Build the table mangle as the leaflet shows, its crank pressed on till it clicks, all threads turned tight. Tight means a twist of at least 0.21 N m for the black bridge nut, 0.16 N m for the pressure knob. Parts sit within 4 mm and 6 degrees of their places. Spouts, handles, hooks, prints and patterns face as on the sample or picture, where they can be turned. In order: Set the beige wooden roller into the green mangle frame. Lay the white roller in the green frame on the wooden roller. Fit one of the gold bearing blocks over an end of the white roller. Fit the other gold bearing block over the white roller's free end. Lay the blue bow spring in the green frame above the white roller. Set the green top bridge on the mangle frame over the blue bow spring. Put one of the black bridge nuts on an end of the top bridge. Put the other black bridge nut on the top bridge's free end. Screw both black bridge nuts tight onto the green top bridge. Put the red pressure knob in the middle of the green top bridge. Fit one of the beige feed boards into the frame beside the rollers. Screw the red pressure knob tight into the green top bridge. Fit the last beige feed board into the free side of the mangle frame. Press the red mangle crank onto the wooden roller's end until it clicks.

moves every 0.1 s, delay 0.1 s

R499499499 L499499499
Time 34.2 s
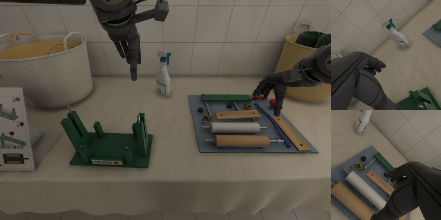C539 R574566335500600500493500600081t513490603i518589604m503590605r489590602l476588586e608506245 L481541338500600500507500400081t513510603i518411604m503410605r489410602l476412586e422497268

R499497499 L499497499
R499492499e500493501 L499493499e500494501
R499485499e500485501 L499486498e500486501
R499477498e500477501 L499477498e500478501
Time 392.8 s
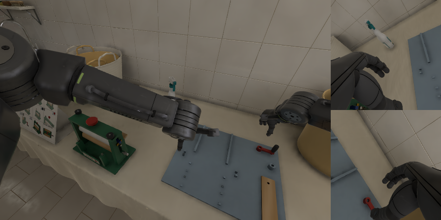C539 R605614353515599494523502597048t513510605i520571606m505569605r491534555l482533550e622552264 L511598327500600500503500400055t512495605i520427606m506427606r492466555l482467550e441524296

R536546524499513491500i500496500e483514536
R535547523499513491500i500496500e479512538
R532549522499512492500t500502500i500499500m500498500e476515540
R527552519499510492500t501510499i500496500m500495499r500500498l500500499
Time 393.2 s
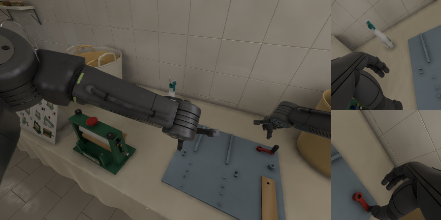C539 R616628360522597490535502594040t513513605i520567606m505565605r491534556l482533550e618555273 L511598327500600500503500400055t512495605i520427606m506427606r492466555l482467550e441524296

R521554514499508494500t500500499i500498500m500500499r501500500l500501500
R513550509500505496500t500498500m500502500l500500501
R507543504r500500501l500500501
R502527501501501498500
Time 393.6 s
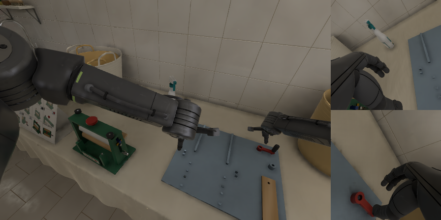C539 R623644364527595486543501590037t513515604i520565606m505565605r492534555l482533550e610561284 L511597326500600500503500400055t512495605i520427606m506427606r492466555l482467550e441524295

R500514499
hold
hold
hold
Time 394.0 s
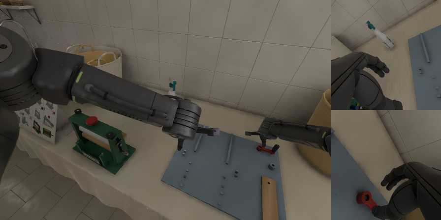C539 R623650365528595486544500590039t513514604i520565606m505565605r491534556l482533550e608566286 L511597326500600500503500400055t512495605i520427606m506427606r492466555l482467550e441524296

R499508498500499500500
R500517498500498501500
R500523497
R500524498
R499520498
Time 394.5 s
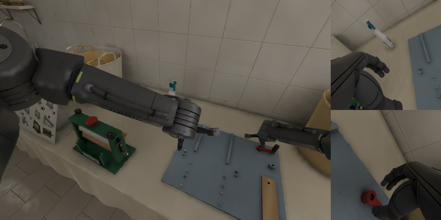C539 R624654364528595487543500591039t513514604i520565606m505565605r491534556l482533550e607568287 L511597327500600500503500400055t512495605i520427606m506427606r492466555l482467550e441524296

R499516498
R499509498
hold
hold
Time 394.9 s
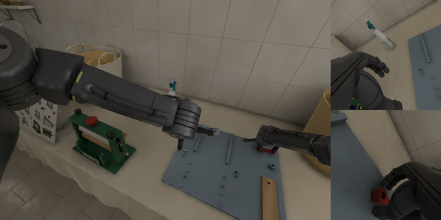C539 R624661364527595487542500591039t513514604i520565606m505565605r491534556l482533550e604572288 L511597326500600500503500400055t512495605i520427606m506427606r492466555l482467550e441524296

R499499499
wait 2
Rt500505500i500494500m500495500
hold
Rt500505500i500494500m500495500
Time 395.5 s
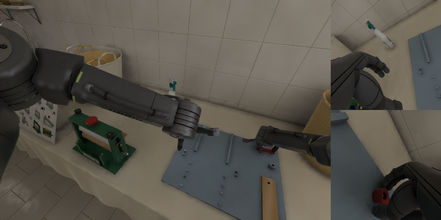C539 R623661364528595487542500591037t513515604i520564606m505564605r491534556l482533550e604573288 L511597327500600500503500400055t512495605i520427606m506427606r492466555l482467550e441524296

Rt500504500i500493500m500495500
Rt500504500i500493500m500495500
Rt500504500i500493500m500495500
Rt500499500i500498499m500495500
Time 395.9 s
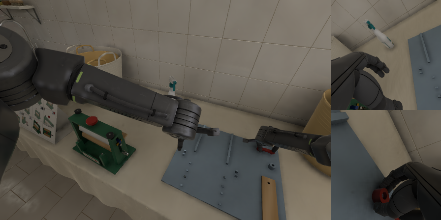C539 R623661364528595487542500591023t513520605i520555606m505557605r491534556l482533550e604573288 L511597327500600500503500400055t512495605i520427606m506427606r492466555l482467550e441524296

Rm500495500
Rm500495500
Rt500502500m500499500
Rt501511498i499495499m500497498r500500499l500500499
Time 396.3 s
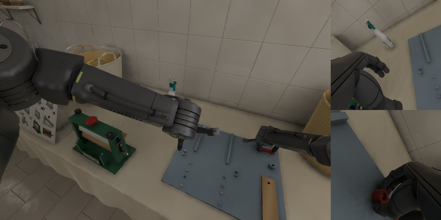C539 R624661364528595487542500591022t513519605i520554605m505552606r491534556l482533550e604573288 L511597326500600500503500400055t512495605i520427606m506427606r492466555l482467550e441524296

Rt502519495i499491498m500493496r500500497l501500498
Rt502524492i498488496m499490495
Rt502522493m499490495l501500498
R499494499i498487496m499489496r500500498l501500498 L493499502500501500500
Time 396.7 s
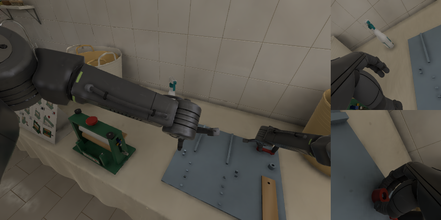C539 R623661364527595487542500591018t513522604i520553605m505552605r492534553l482533548e604573288 L511597326500600500503500400055t512495605i520427606m506427606r492466555l482467550e441524296

R499487498r500500498 L483499508500503500500
R499478498t502522493r500500498l500500498 L469499515500505500500
R498471499 L458499521500506500500e459503495
R496462498m500490495r500500498l500500498 L450499524500507500500e453503491
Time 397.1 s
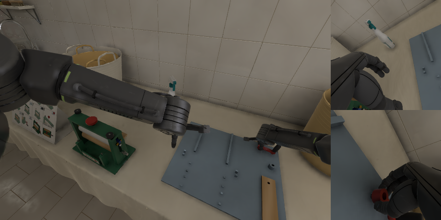C539 R623657364527595487542500591017t513522604i520553606m504551605r492533551l482533546e605571287 L505597330500600500499500400055t512495605i520427606m506427606r492466555l482467550e436524295

R493452497500499500500 L447500526500508500500e452505489
R485448492500496501500r500501498l500501498 L446500527501508500500e454508487
R471449486500493502500 L447500527501508500500e456509485
R459455481500490503500 L451499524501507500500e462509485
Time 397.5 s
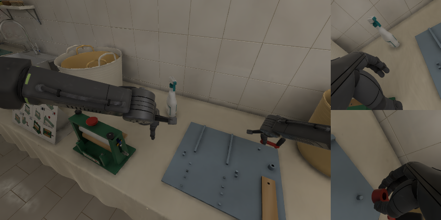C539 R621643363527595488540500592017t513522604i520553606m505551605r492534549l482534544e611563283 L488598339500600500491500400055t512495605i520427606m506427606r492466555l482467550e421526292

R451460477500489504500 L457499521500506500500e469508487
R447463476500488504500r500501499l500501499 L468499515500505500500
R446465476500487504500
R446466476500487505500 L492500503
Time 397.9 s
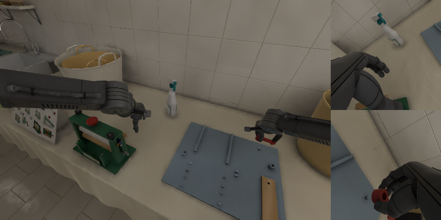C539 R605630357525596492528501596017t513522604i520553606m505551605r492535548l482534543e617557275 L476598346500600500484500401055t512495605i520427606m506427606r492466555l482467550e409529287

R446466475500487505500
R446466475500487505500t501522493r499501499
R445465475500487504500
R445466475499487504500
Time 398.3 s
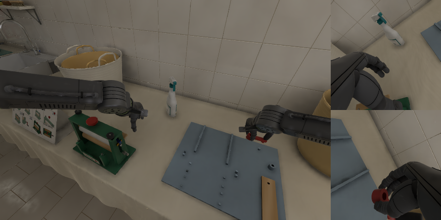C539 R588619349521598496514501599017t512522604i520553606m505551605r491536547l482535543e620555270 L474598347500600500483500401055t512495605i520427606m506427606r492466555l482467550e408529287

R445465476499487505500
R445466476499487505500
R445466476500487505500
R445466475500487504500
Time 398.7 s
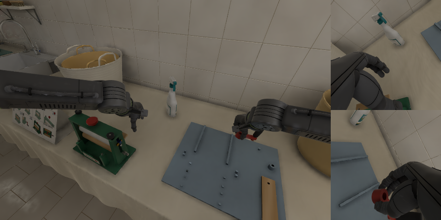C539 R570608342517599498499502600017t512522604i520552606m505551605r491536547l482535543e620553269 L475598347500600500483500401055t512495605i520427606m506427606r492466555l482467550e408529287

R446466475500487504500e491484513
R446466476500487505500e487480516
R446466476500487505500e485481518
R449468478500487504500e486483518
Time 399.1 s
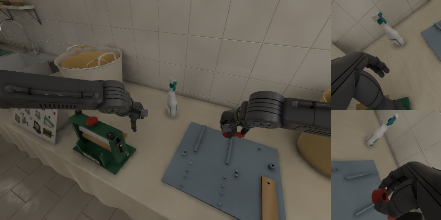C539 R552597334512599501484501599017t512522604i520552606m505551605r491536547l482535543e618548273 L475598347500600500483500401055t512495605i520427606m506427606r492466555l482467550e408529287

R455473480500489504500e485484517
R467480485499492503500
R481488490
hold
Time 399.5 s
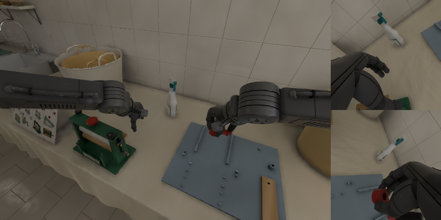C539 R539589329508600502473500596017t512522604i520552606m505551605r491536547l482535543e614542278 L475598347500600500483500401055t512495605i520427606m506427606r492466555l482467550e408529287

R497498498
hold
hold
hold
hold
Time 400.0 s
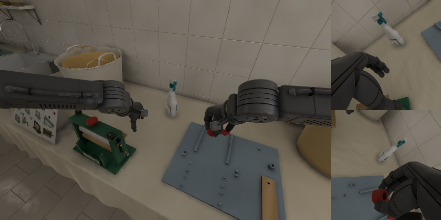C539 R538588328507600502472500596017t512522604i520552606m505551605r491536547l482535543e613542279 L475598347500600500483500401055t512495605i520427606m506427606r492466555l482467550e408529287

hold
L500499499
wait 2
B500500498
B500500491
L500500498 B500500482
B500500473
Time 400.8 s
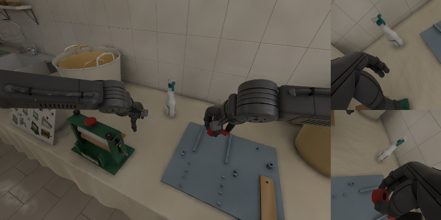C539 R538588328507600502472500596017t512522604i520552606m505551605r491536547l482535543e612542280 L475598347500600500483500401055t512495605i520427606m506427606r492466555l482467550e408529286

B500500464
B500500455
B500500447
L500499499 B499499440
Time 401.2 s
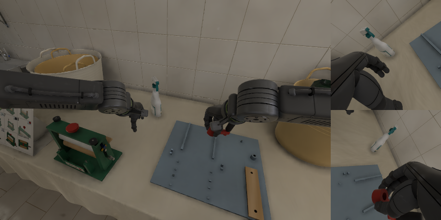C539 R538588328507600502472500596017t512522604i520552606m505551605r491536547l482535543e611542281 L475598347500600500483500401055t512495605i520427606m506427606r492466555l482467550e407529285

B499499434
B500500429
B500500425
B499500422
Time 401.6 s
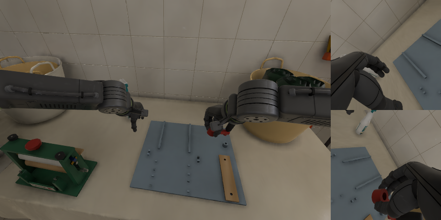C539 R538588328507600502472500596017t512522604i520552606m505551605r491536547l482535543e611542282 L475598347500600500483500401055t512495605i520427606m506427606r492466555l482467550e406529284

Rt503522492i498487495 B499500419
B500500418
B500499418
B500499419
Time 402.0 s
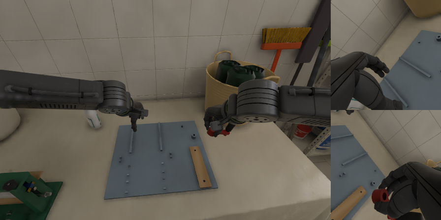C539 R538588328507600502472500596017t512522604i520552605m505551605r491536547l482535543e611542282 L475598347500600500483500401055t512495605i520427606m506427606r492466555l482467550e406529284

B499499421
B499500425
B499500430
B500500435
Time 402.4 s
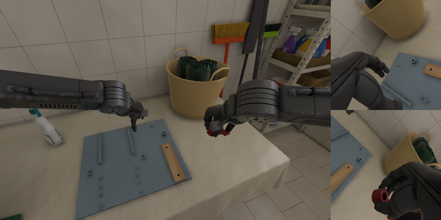C539 R538588328507600502472500596017t512522604i520552605m505551605r491536547l482535543e611542282 L475598347500600500483500401055t512495605i520427606m506427606r492466555l482467550e406529284

B500500441
B500500448
B500500456
B500499464
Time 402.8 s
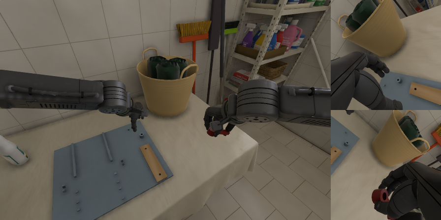C539 R538588328507600502472500596017t512522604i520552605m505551605r491536547l482535543e613542279 L475598347500600500483500401055t512495605i520427606m506427606r492466555l482467550e408529287

B500499473
B500500482
hold
hold
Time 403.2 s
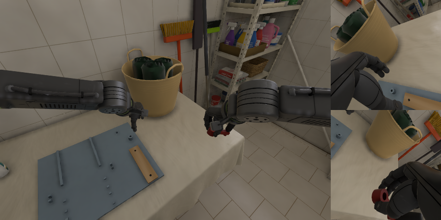C539 R537588328507600502472500596017t512522604i520552605m505551605r491536547l482535543e612542279 L475598347500600500483500401055t512495605i520427606m506427606r492466555l482467550e408529287

hold
hold
hold
L500509498500506500500t500502500i500498500m500498500
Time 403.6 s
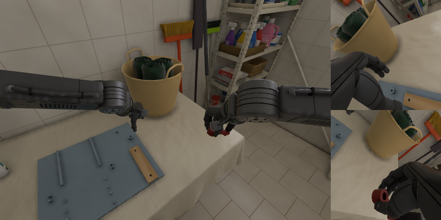C539 R538588328507600502472500596017t512522604i520552605m505551605r491536547l482535543e613542279 L475598347500600500483500401055t512495605i520427606m506427606r492466555l482467550e408529287

L499520498500512500500t500504500i500496500m500496500
L497532498500518500500
L496538499500522500500
L497542498500524500500e494523504
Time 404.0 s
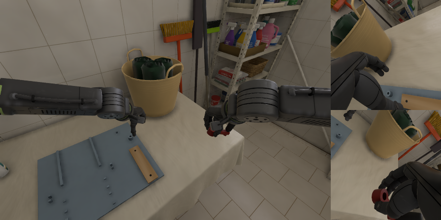C539 R538588328507600502472500596017t512522604i520552605m505551605r491536547l482535543e613542279 L474605347500600500469500405062t512498605i520424606m506423606r492466555l482467550e407533287

Rt503522493m500489494 L498543498500525500500
L498543498501525499500e494529504
L497543498501525499500e495534505
L497544498501525499500e495537504
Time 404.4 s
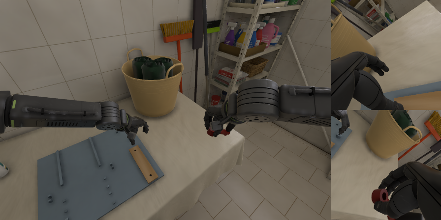C539 R538588328507600502472500596017t513522604i520552605m505551605r491536547l482535543e613542279 L474621346500600500441500419062t512498605i520423606m506423606r492466555l482467550e404544289

L497546498500525500500e501537506
L497553498500523500500e506540508
L498558498501520500500
L499557498501514500500
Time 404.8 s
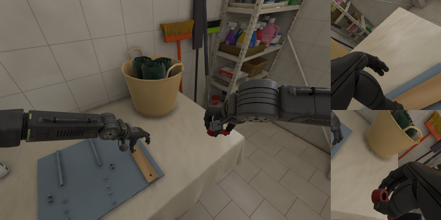C539 R538588328507600502472500596017t513522604i520552605m505551605r491536547l482535543e613542279 L473635346500600499423499436062t512498605i520423606m506423606r492466555l482467550e405553291

L499550498
L499533498
hold
L500505499
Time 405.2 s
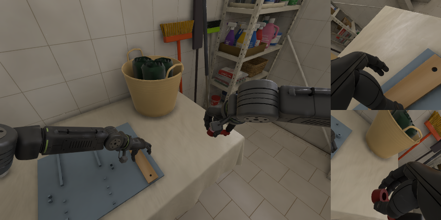C539 R538588328507600502472500596017t513522604i520552605m505551605r491536547l482535543e613542279 L473651346500600500418500443062t512498605i520423606m506423606r492466555l482467550e407565292

hold
hold
hold
L499509498500501500500
L498519498
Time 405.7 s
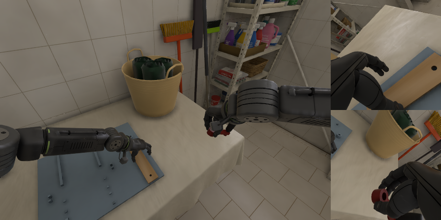C539 R538588328507600502472500596017t513522604i520552605m505551605r491536547l482535543e613542279 L473652346500600500418500443062t512498605i520423606m506423606r492466555l482467550e407566292

L498525498
L498525499e507519500
Rt501522492m500491495 L499521499e507516501
L500517498e506513500
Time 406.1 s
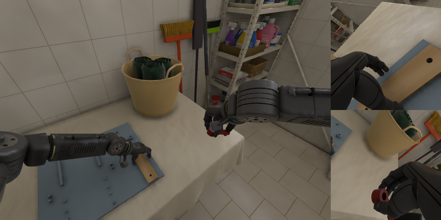C539 R538588328507600502472500596017t513522604i520552605m505551605r491536547l482535543e613542279 L472660346500600500417500444062t512498605i520423606m506423606r492466555l482467550e409572292

L500510498e504509500
Le502505500
hold
hold
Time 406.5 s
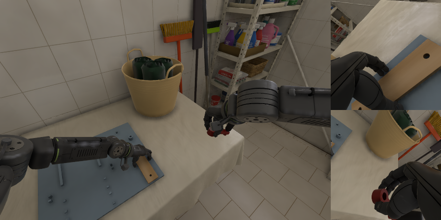C539 R538588328507600502472500596017t512522604i520552605m506551605r491536547l482535543e613542279 L472663346500600500417500444062t512498605i520423606m506423605r492466555l482467550e410575292

L499501499500500500500
hold
Lm499499500
hold
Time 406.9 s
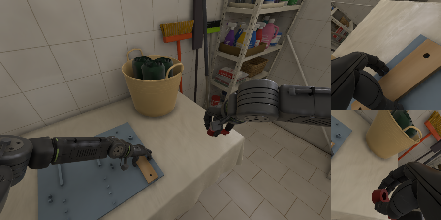C539 R538588328507600502472500596017t512522604i520552605m506551605r491536547l482535543e613542279 L472663346500600501417501444062t512498605i520423606m506423605r492466555l482467550e410575292

Rt503522493m499490495 Lt500496500i500504500m500505500
hold
hold
Lt500496500i500504500m500505500
Lt500496500i500504500m500505500
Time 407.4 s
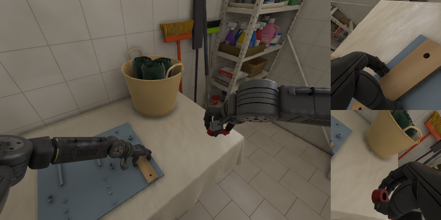C539 R538588328507600502472500596017t512522604i520552605m505551605r491536547l482535543e613542279 L472662346500600500417501444058t512496605i520426606m506426605r492466555l482467550e410575292

Lt500495500i500504500m500505500
Li500504500m500505500
Lt500495500i500504500m500505500
Lt500495500i500505500m499500500
Lt501500500i500505500m500499500
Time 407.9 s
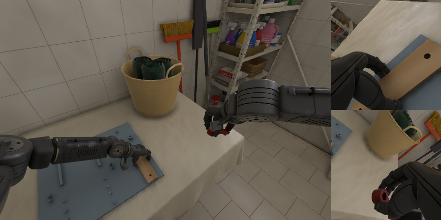C539 R538588328507600502472500596017t512522604i520552605m505551605r491536547l482535543e613542279 L472662346500600500417500444050t512494604i520430605m506431605r492466555l482467550e410575292

Li500505500
Lt500496500i500501500m500502500
Lt500488500i499504500m500505500r500500499l500500499
Lt501481498i499507499m500508499r500500497l500500498
L499496499t501480498i499509499m500509499
L500488499i499510499m500510498l501500498
Rt504522493 L500478499t501481497r500500498l501500498
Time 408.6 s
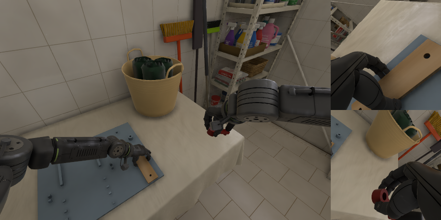C539 R538588328507600502472500596017t512522604i520552605m505551605r491536547l482535543e613542279 L472662346500600500417500444047t513491605i520431605m506431605r492466553l482467548e410575292

L500468499r500500498e494477501
L500457498m499510498r500500498l500500498e490470499
L500446499501498499500e489463498
L499437502502495498500r500500498l500500498e486458495
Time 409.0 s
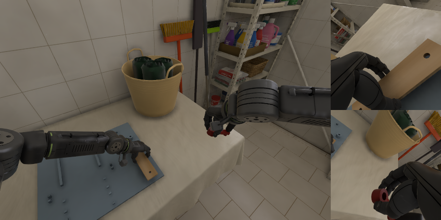C539 R538588328507600502472500596017t513521604i520552605m505551605r491536547l482535543e613542279 L472654346500600500417500444047t513491604i520432605m506432605r492467551l483467546e408568292

L498431505503490497500
L497429506503487496500
L496428507504485495500r499499499l500499499
L496429508505484495500e487464485
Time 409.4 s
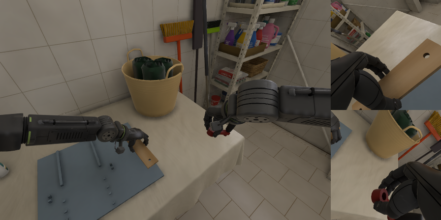C539 R538588328507600502472500596017t513521604i520552605m505551605r491536547l482535543e613542279 L472632348503600504423504437047t513491604i520432605m505432605r492467549l483467544e403554289

L496429509505484495500
L496434508505485495500
L496441507504486496500r500499499l500499499
L497457505503490497500
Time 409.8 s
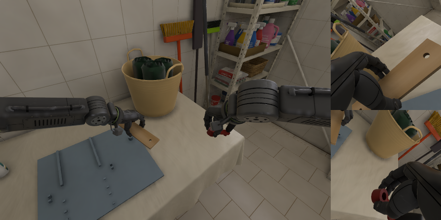C539 R538588328507600502472500596017t513521604i520552605m505551605r491536547l482535543e613542279 L470609351507599510436512424047t513491604i520432605m505432605r491466548l482466544e398542284

L499475502502494498500
L500489500
hold
hold
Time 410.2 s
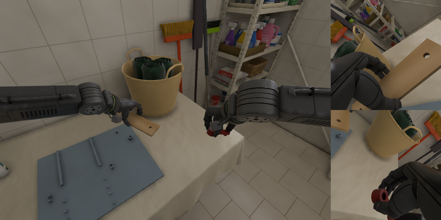C539 R538588328507600502472500596017t513521604i520552605m505551605r491536547l482535543e613542279 L470598353509599513443516419047t513491604i520432605m505432605r492465547l482465543e397539282

Rt501522493
Lt500481498r500499499 B500500501
B496502509
B490506525
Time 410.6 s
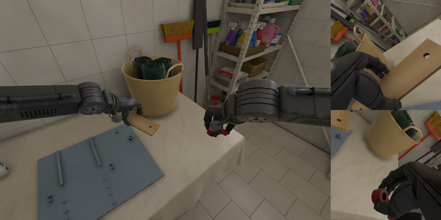C539 R538588328507600502472500596017t513521604i520552605m505551605r491536547l482535543e613542279 L470598353509599513443516419047t512491604i520432605m505432605r492464547l482465543e397539282

B482510542
B477513555
B473514563
B472515566
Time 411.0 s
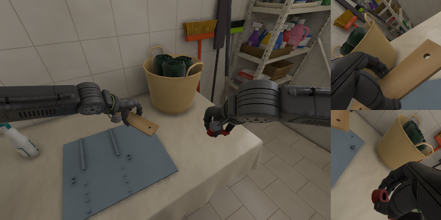C539 R537588327507600502472500596017t512521604i520552605m505551605r491536547l482535543e615541277 L470598352509599513443516419047t512492605i520432605m505432605r492464547l482465543e399539285

B473514563
L502500500 B476512555
B482510543
B489506526
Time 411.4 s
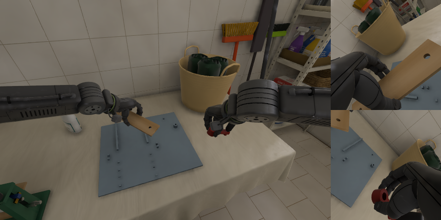C539 R538588328508600502472500596017t512521604i520552605m505551605r491536547l482535543e615542279 L470598353509599514443516419047t512492605i520432605m505432605r492464547l482465543e399539285

B496503512
B496504513
B492510527
B486516544
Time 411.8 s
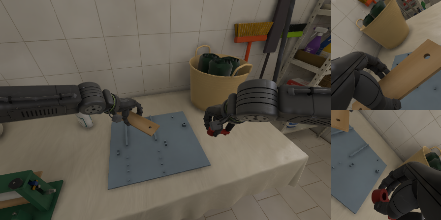C540 R537588328507600501472501596017t512521604i520552605m505551605r491536547l482535543e613541278 L470598353509599513443516419047t512492605i520432605m505432605r492464547l482465543e397539283

B482521557
B479523564
B478523566
B479522562
